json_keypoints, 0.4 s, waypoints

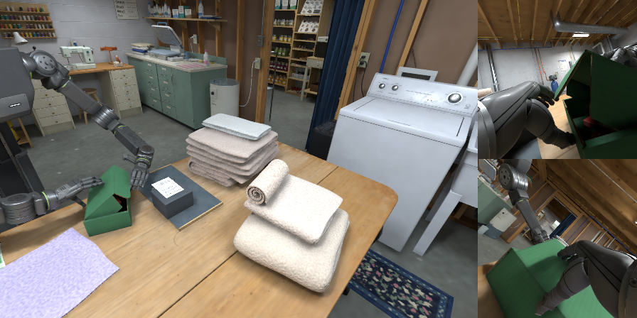R 414 22 95, 17 64 -75, 19 72 66, 81, tips 12 -10 103, 18 88 104, 4 89 105, -11 90 102, -24 88 86. L 498 123 72, 11 -78 -62, -65 42 -64, 64, tips 13 -1 104, 17 -78 105, 3 -77 105, -11 -78 102, -23 -78 90. Base. Camera 1141 -419 654, -29 81 -51, 93 36 3
{"right": {"points": [393.1, -54.8, 184.9, 404.0, -14.6, 61.7, 423.6, 58.2, 128.2], "thumb": [12.3, -10.1, 103.3], "index": [17.8, 88.4, 104.5], "middle": [3.9, 89.3, 105.2], "ring": [-10.8, 89.8, 101.8], "little": [-23.7, 88.0, 85.7]}, "left": {"points": [484.9, 216.6, 146.0, 470.7, 140.5, 45.1, 525.2, 105.6, 98.9], "thumb": [13.1, -0.9, 104.0], "index": [17.2, -77.9, 105.4], "middle": [3.3, -77.4, 105.0], "ring": [-10.5, -78.3, 102.4], "little": [-22.8, -78.5, 90.4]}, "base": [0.0, 0.0, 0.000]}

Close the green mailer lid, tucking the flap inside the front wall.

{"right": {"points": [394.2, -53.8, 184.1, 405.0, -14.8, 60.5, 424.9, 58.6, 126.3], "thumb": [12.4, -9.8, 103.6], "index": [17.7, 88.2, 104.7], "middle": [3.0, 90.4, 105.1], "ring": [-10.7, 90.4, 102.0], "little": [-23.3, 87.9, 86.0]}, "left": {"points": [453.0, 196.2, 157.3, 470.6, 139.4, 44.7, 508.4, 94.0, 105.5], "thumb": [16.2, 0.0, 105.0], "index": [17.6, -78.1, 105.2], "middle": [3.3, -77.6, 105.0], "ring": [-10.6, -78.8, 102.4], "little": [-23.1, -80.0, 90.3]}, "base": [-0.1, -0.1, 0.000]}
